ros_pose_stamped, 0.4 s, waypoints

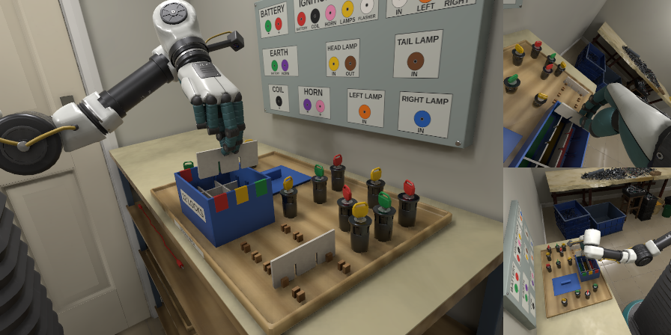R 534 -386 1020, -4 -6 -100, -1 -100 6, 0, tips 15 40 124, 23 53 125, 7 53 125, -10 42 56, -22 41 51. Base. Camera 318 -825 1163, 47 81 -35, 84 -54 -11
pose: {position: {x: 0.5340, y: -0.3856, z: 1.0202}, orientation: {x: 0.999, y: -0.005, z: -0.020, w: 0.029}}
gripper: {position: 0.0000}
thumb: {thumb_x: 0.0149, thumb_y: 0.0404, thumb_z: 0.1239}
index: {index_x: 0.0233, index_y: 0.0531, index_z: 0.1250}
middle: {middle_x: 0.0067, middle_y: 0.0529, middle_z: 0.1251}
ring: {ring_x: -0.0099, ring_y: 0.0422, ring_z: 0.0559}
little: {little_x: -0.0220, little_y: 0.0413, little_z: 0.0509}
base: {forward: 0.0000, left: 0.0000, turn_left: 0.000}

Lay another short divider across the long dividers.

pose: {position: {x: 0.5319, y: -0.3411, z: 1.0091}, orientation: {x: 0.999, y: -0.005, z: -0.029, w: 0.030}}
thumb: {thumb_x: 0.0171, thumb_y: 0.0602, thumb_z: 0.1159}
index: {index_x: 0.0216, index_y: 0.0433, index_z: 0.1211}
middle: {middle_x: 0.0054, middle_y: 0.0421, middle_z: 0.1194}
ring: {ring_x: -0.0100, ring_y: 0.0424, ring_z: 0.0556}
little: {little_x: -0.0216, little_y: 0.0414, little_z: 0.0506}
base: {forward: 0.0000, left: -0.0002, turn_left: 0.000}
